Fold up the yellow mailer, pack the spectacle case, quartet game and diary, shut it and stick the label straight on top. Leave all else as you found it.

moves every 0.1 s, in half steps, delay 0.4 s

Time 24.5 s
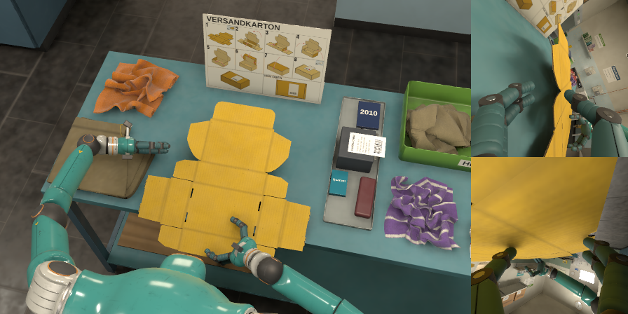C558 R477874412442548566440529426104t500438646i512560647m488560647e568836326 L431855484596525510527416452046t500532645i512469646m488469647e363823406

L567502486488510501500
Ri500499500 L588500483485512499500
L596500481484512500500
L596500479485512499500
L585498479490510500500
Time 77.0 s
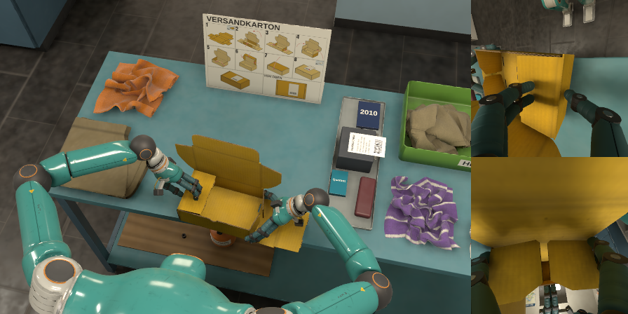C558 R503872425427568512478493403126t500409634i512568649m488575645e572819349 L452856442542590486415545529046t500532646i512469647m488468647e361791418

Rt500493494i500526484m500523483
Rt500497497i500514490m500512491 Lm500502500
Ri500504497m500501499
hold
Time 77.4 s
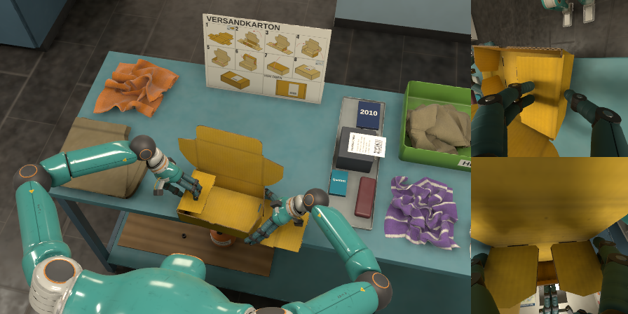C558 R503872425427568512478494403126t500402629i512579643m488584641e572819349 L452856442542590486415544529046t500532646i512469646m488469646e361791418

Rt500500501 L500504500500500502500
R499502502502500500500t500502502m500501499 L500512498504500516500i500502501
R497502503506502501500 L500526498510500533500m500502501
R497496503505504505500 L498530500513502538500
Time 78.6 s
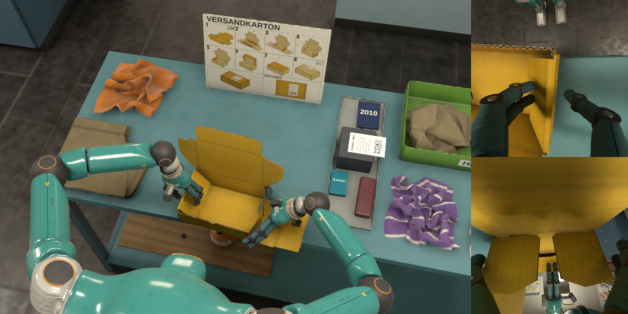C558 R501868427424562520473497404126t500401628i512599631m488597632e572821346 L450863442515599495407516532045t500532646i512470647m488470647e372789422

Lm500500499
R500500498
R497498497
Lm500500501
Lm500500501
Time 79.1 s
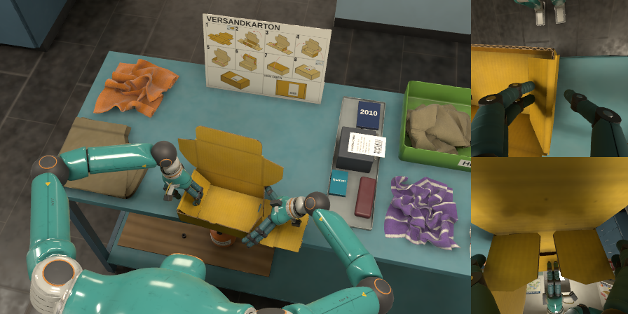C558 R501868427424561520472497404126t500401628i512599631m488597632e572821346 L450863442515599495407516532045t500532646i512469646m488470647e372788422

Li500500501
hold
Lt500495500i500500501
L503508503501500506500
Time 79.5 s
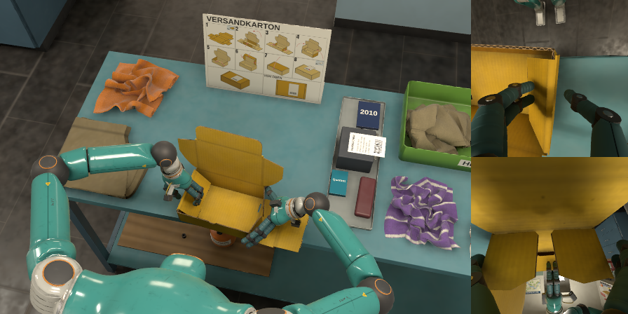C558 R501868426424562520472497404126t500401628i512599631m488597632e572821346 L450863442515599495407516532046t500532646i512468647m488468647e372788422

L506514507505500511500t500494500
L510516508506500515500t500494500
L510518508506500515500t500494500
L505516505505500513500t500499500i500502500
L499514502504500509500t500491497i500509498m500509499
L498512500502500508500t500482492i500517495m500516496
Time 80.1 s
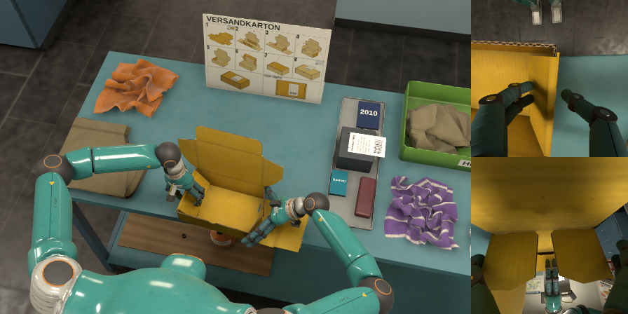C558 R501868426424562520472497404126t500401628i512599631m488597632e572821346 L451865443509600497406510532041t500526646i512468647m488468647e375789423

L498510500501500506500t500476489i500520494m500521494
Lm500516495
Lt500483493i500514496m500515496
L500498502498500490500t500484494i500513497
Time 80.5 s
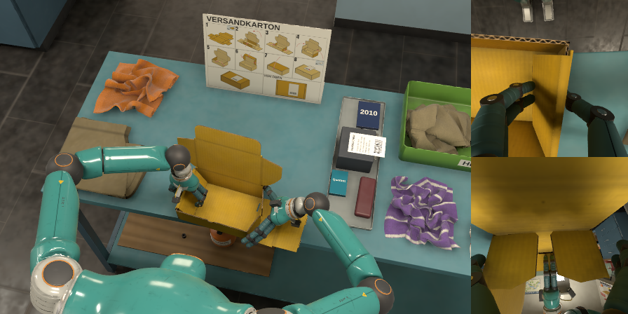C558 R501868426424562520472497404126t500401628i512599631m488597632e572821346 L451868444500600500405501532032t500521645i512472646m488472647e381789424

Rt500501501 L499498502494500483500t500484494i500512497m500512496
L498498500492500477500t500486494i500510497m500510497
Rt500502502 L498498500492500475500t500486494i500511497m500511497
Rt500503502 L499496502492500475500t500486494i500512496m500512496
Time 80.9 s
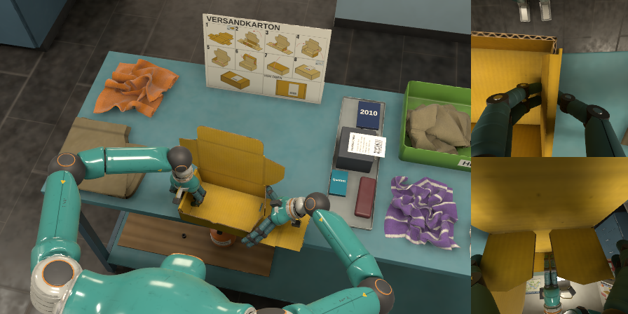C558 R501868427424562521472497404126t500400627i512599631m488597632e573820346 L451869444499600500405499532010t500510641i512483644m488483644e383789424

L499496502492500475500t500486494i500513495m500513495
Rt500503502 L498498500493500481500t500485493i500514494m500515494
L498498500497500486500i500515494
Rt500502502
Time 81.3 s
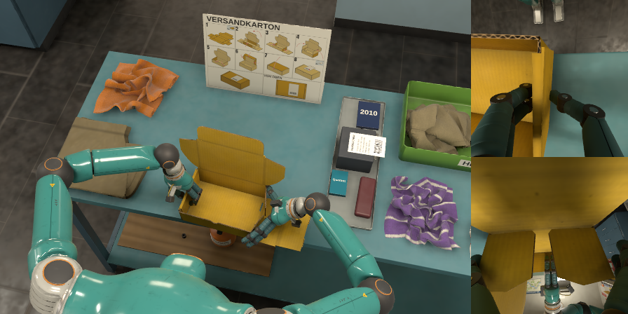C558 R501868427424561521471497404126t500400627i512599631m488597632e573820346 L450869444515599494407516532004t500506641i512486644m488486644e374792423

L502500501500500498500
L504500501502500508500
L504500499506500517500
L506498499507500521500
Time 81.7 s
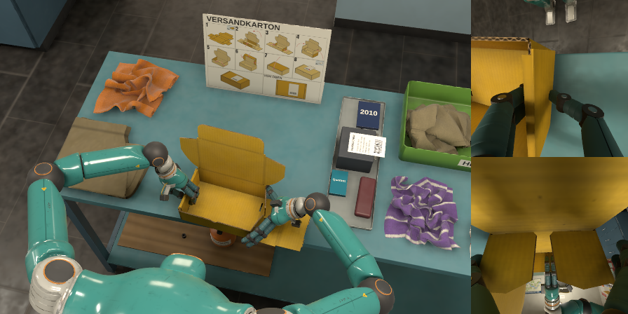C558 R501868427424561521471497404126t500401628i512599631m488597632e573820346 L449868444527596491409528531003t500506641i512485645m488485645e368794420

L506500499507500519500
Rt500502502 L504498501505500511500
hold
hold
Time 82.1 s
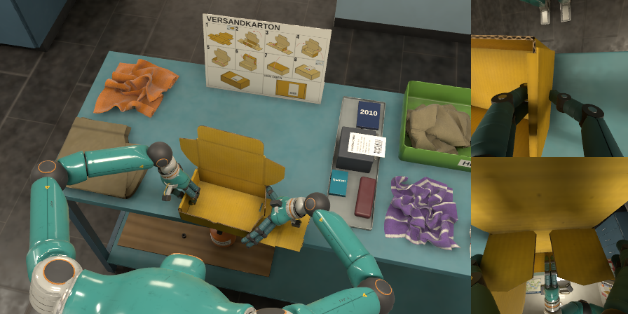C558 R501868427424561521471497404126t500401628i512599631m488597632e573820346 L450868444519598493407520531003t500506642i512486645m488486645e370793421

L502500500
R498502499
R509502496
R522502490
R542502486
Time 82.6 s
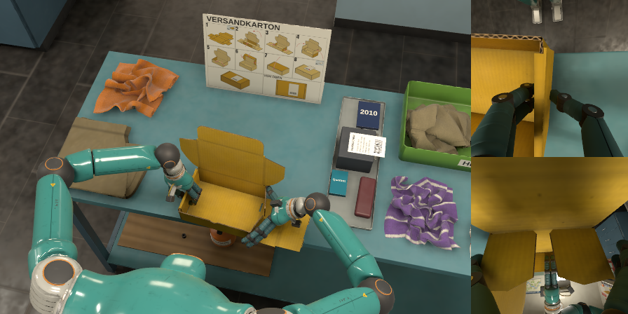C558 R501868427424561521471497404126t500401628i512599631m488597632e573820346 L450868444512599496406513532003t500507642i512486645m488486645e375791423

R557502482t500499499 L500498500500500502500t500484493i500516493m500517492
R567500480
R565498480
R542498488t500499499
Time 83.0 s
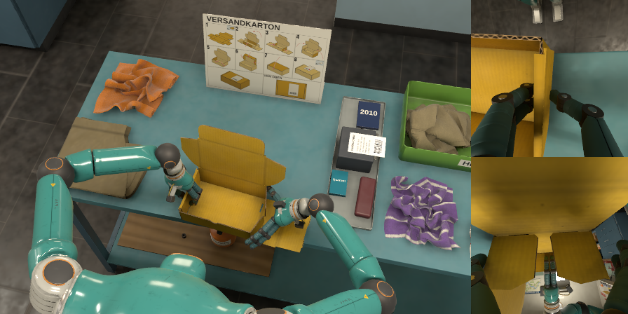C558 R505868425424562520472497404126t500403630i512599631m488597632e573820344 L450868444512599496406513532003t500507642i512486645m488486645e375791423

hold
hold
hold
Rt500501501i500499501m500501500 L500500500
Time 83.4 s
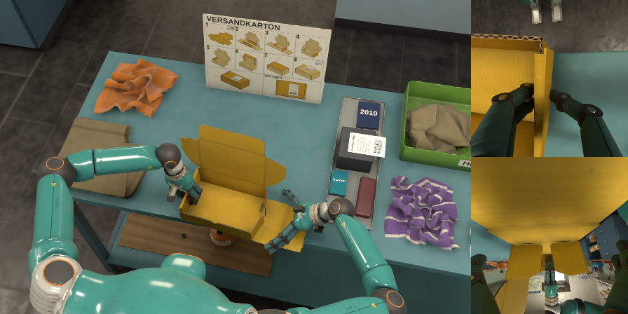C558 R518868421424562520472497404126t500402629i512599631m488597632e577818338 L450868444511599496406512532003t500506643i512486645m488486645e375791423

Rt500507506i500493506m500495505
Rt500515512i500484511m500485511
Rt500521514i500479513m500478513
Rt500518512i500481511m500481511
hold
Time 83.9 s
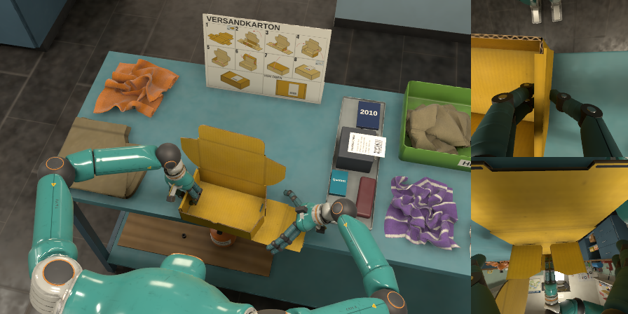C558 R519868421424562520472497404126t500402629i512598631m488598631e578817337 L450868444511599496406512532003t500506643i512486645m488486645e375791423

Rt500504503
Ri500498501m500498501
hold
R499494488t500509500i500492500m500491500 L499500494500498500500
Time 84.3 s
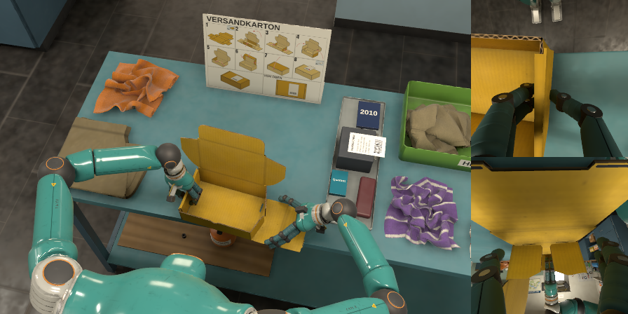C558 R519868421424562520472497404126t500422644i512577645m488577645e578817337 L450868444511599496406512532003t500506643i512486645m488486645e375791423

R496482466t500512500i500488500m500488500 L496500483500492500500
R498472459497504495500t500510499i500490499m500490499 L493500473500488500500
R500470467489512488500t500508499i500490499m500490499 L492500469500486498500
R503470479484516483500t500507500i500489500m500489500 L494500475500488498500
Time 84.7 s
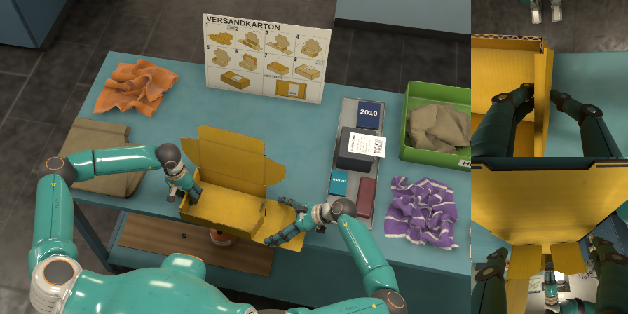C558 R519868421424562520472497404126t500425646i512574647m488574647e578817337 L450868444511599496406512532003t500506643i512486645m488486645e375791423

R505470486483518480500t500506500i500488500m500488500 L497500488
R506470490483518480500t500506500i500488500m500488500
R506474490484514483500t500507500i500488500m500489500 L500500500
R504484493489510488500t500507500i500495500m500495500
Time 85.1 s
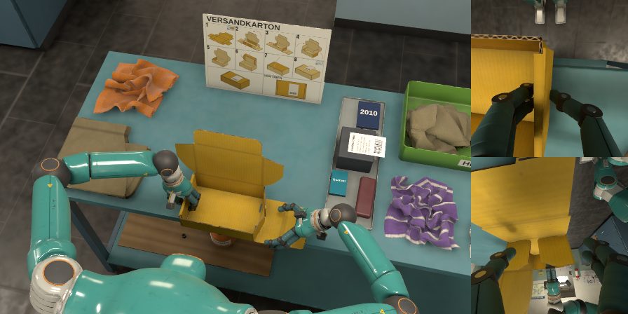C558 R519862413429567521466494406102t500439646i512558647m488558647e582811331 L449868438512599497404512523003t500506643i512486645m488486645e372791422

R501492498t500508500i500495500m500495500
R500498500498500499500t500509500 Lt500485493m500518491
Rt500500499i500497500
R500500500500500500500t500508499i500490499m500490499
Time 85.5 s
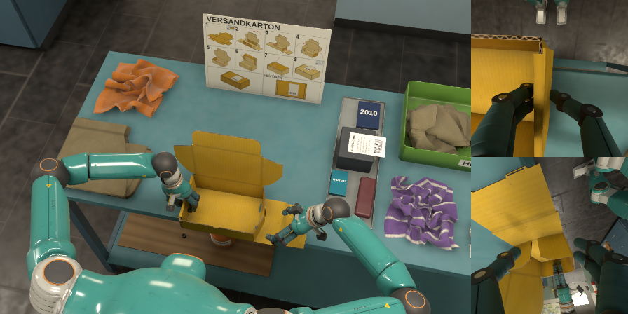C558 R520856411442579520454488412080t500447646i512544647m488544647e586800332 L449868438512599497403512522003t500506643i512486645m488486645e372791422

Rt500503500i500499500m500499500
Rt500502500i500501500m500501500
Rt500501500i500505500m500504500
Rt500501500i500503500 L500498500
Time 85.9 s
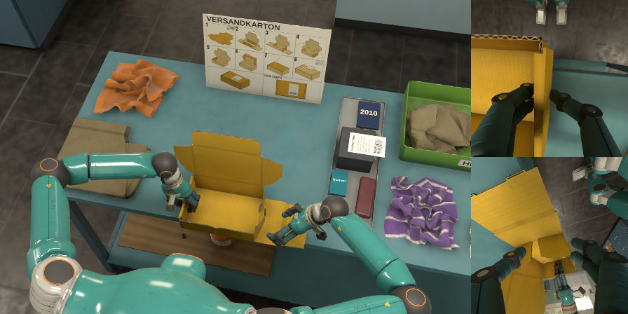C558 R520856411443580520453488413070t500454645i512541647m488541647e586799333 L449869438512599497403512522003t500506643i512486645m488486645e372791422

hold
hold
hold
R490494502489516488500
R481488505480532476500
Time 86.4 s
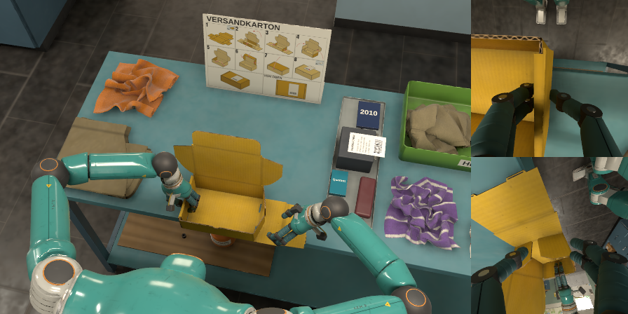C558 R520856411443580520452488413065t500458645i512540646m488540646e586799332 L449868438512599497403512522003t500506643i512486645m488486645e372791422

R473484509473540467500 L498500500500500500500
R468482512471544464500
R452476524472546462500 L500500500
R434472533473546463500
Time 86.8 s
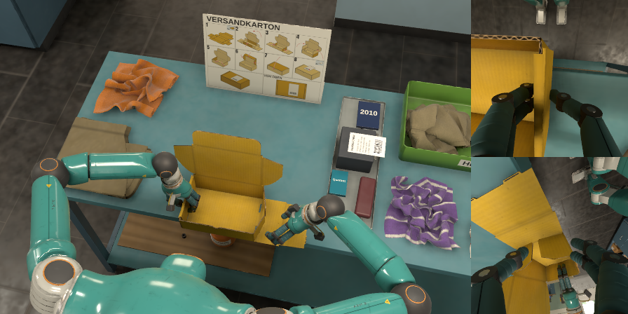C558 R519855411450584520444486418065t500458645i512541647m488541646e586797334 L449868438512599497403512522003t500506643i512486645m488486645e372791422

R427470536473546465500
R423474537475542467500
R423496546482528478500
R425520553491514490500
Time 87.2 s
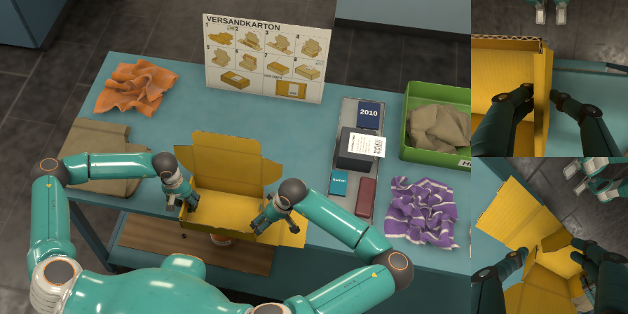C558 R511851415480597513418491443065t500458645i512541647m488541646e579794353 L449868438512599497403512522003t500506643i512486645m488486645e372791422

R436542551
R448558541
R471580524
R492590508
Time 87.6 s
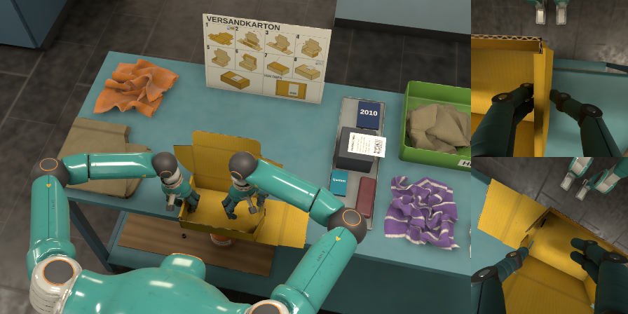C558 R494848424502600499406501467065t500458645i512541647m488541646e557793380 L449868438512599497403512522003t500506643i512486645m488486645e372791422

R500576500
R502550500
R500532500
R500526498
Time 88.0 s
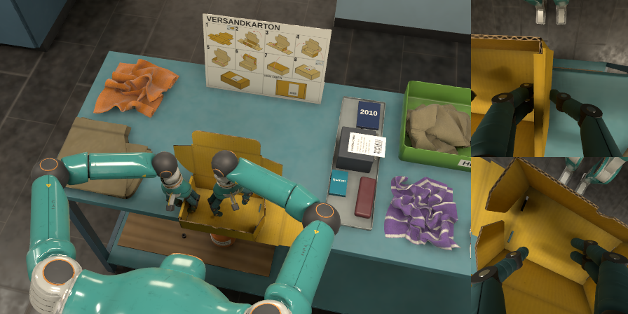C558 R485863432503600499405502468065t500458645i512541647m488541646e543799387 L449868438512599497403512522003t500506643i512486645m488486645e372791422

R501526498m500501501
R504524499
Rm500503502
Ri500502502
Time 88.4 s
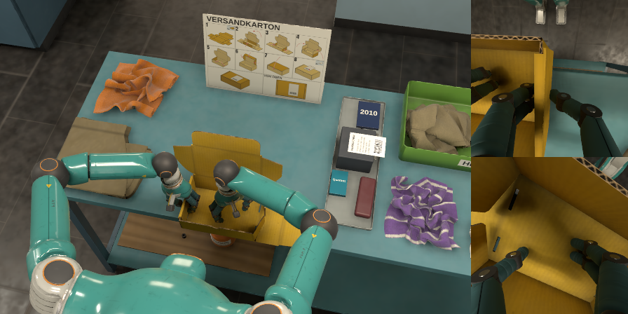C558 R485871432501600500405501468064t500458645i512540646m488540646e542805385 L449868438512599497403512522003t500507644i512486645m488486645e372791422

Rt500500501 L500498500500500502500
Ri500503502m500504502 L500502500502500508500
Rm500504502 L500506500504500516500
Rt500499500 L500510500505502521500
Rt500499500m500505502 L498514500506502523500
Ri500504502 L496514501505500519500e537494507
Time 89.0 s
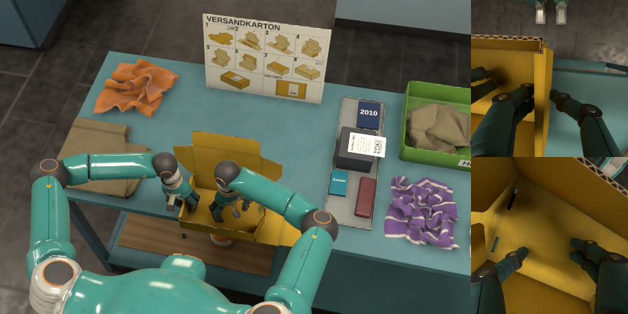C558 R485871432500600500405500467064t500458645i512540646m488539646e542805385 L449868438511599497403511522003t500506644i512486645m488486645e372791422

L496516501501500514500
Rm500506502
Rt500498500 Lt500481489i500514495m500514495
hold
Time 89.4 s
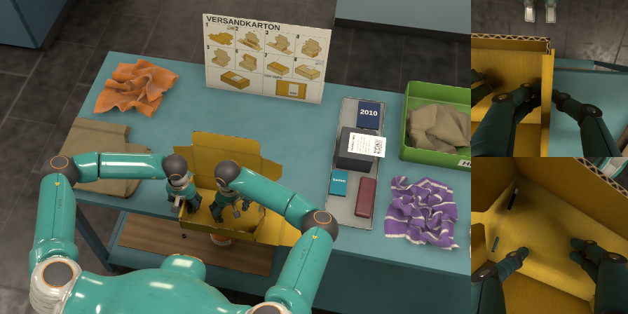C558 R485871432500600500405500467064t500458645i512540646m488539646e542805385 L449869438498600501403498523003t500507644i512486645m488486644e379790424

Ri500505501m500507501
hold
Rt500498501 Lt500486492i500511496m500511496
Ri500506501m500508501 L495512503500500500500t500495498i500504499m500504499
